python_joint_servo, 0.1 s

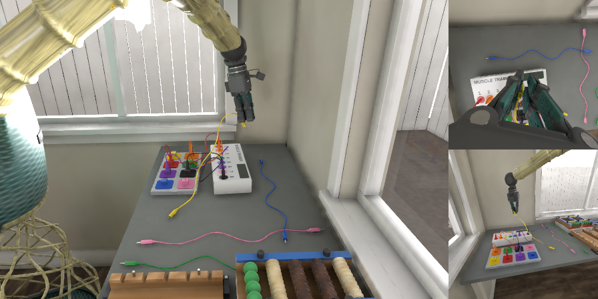R joints 128 15 44 89 -61 -64 -85, 838 -51 245, 15 -14 -98, -66 -75 0, 11. Torso joints 584. Camera 391 -962 574, 34 85 -41, 93 -38 -2
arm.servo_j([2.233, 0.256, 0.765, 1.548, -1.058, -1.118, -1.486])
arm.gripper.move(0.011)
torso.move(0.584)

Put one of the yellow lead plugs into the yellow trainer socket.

arm.servo_j([2.133, 0.250, 0.865, 1.428, -0.875, -1.194, -1.539])
arm.gripper.move(0.000)
